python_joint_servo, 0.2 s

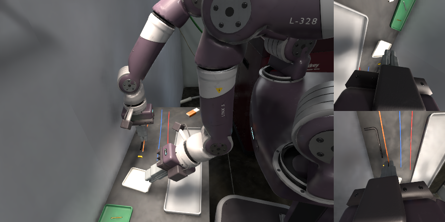R joints -27 57 -4 87 0 40 101, 487 33 70, 0 -1 -100, -96 -28 0, 1. L joints -17 -2 79 105 30 -54 100, 406 179 72, 76 19 -62, 56 29 78, 5. Torso joints 699. Base. Camera 218 464 534, 30 -75 -59, -95 -29 -11
right.servo_j([-0.480, 0.991, -0.076, 1.524, -0.005, 0.707, 1.765])
right.gripper.move(0.001)
left.servo_j([-0.291, -0.029, 1.372, 1.836, 0.518, -0.936, 1.740])
left.gripper.move(0.005)
torso.move(0.699)
base.move(0.000, 0.000, 0.000)

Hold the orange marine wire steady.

right.servo_j([-0.479, 1.011, -0.052, 1.503, -0.005, 0.683, 1.765])
right.gripper.move(0.003)
left.servo_j([-0.147, -0.054, 1.221, 1.954, 0.285, -0.662, 1.709])
torso.move(0.701)
